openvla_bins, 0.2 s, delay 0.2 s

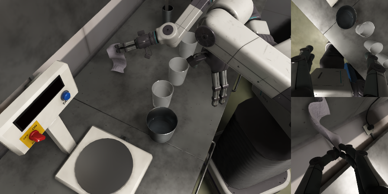R -120 -224 1034, -95 22 22, -12 41 -91, 0, tips 0 -8 146, 12 5 148, -12 5 147. L 182 -46 680, 0 57 82, -34 -77 54, 126, tips 0 75 145, 12 -74 147, -12 -74 147. Camera 854, 0 -57 -82

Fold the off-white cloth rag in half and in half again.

133 123 143 109 142 134 0 128 128 128 128 128 128 128 128 128 128 128 128 128 128 128 255 128 128 128 128 128 128 128 128 128
